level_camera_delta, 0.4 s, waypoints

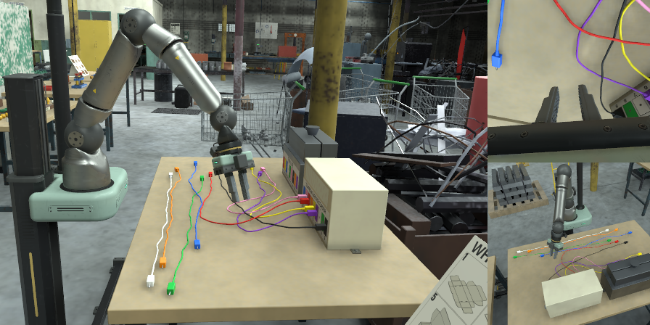R 7 422 1158, 25 92 -29, 77 -1 64, 28. Base. Camera 533, 1 27 96, 100 -3 0

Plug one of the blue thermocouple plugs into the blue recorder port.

R415529434500554501500 B500500500
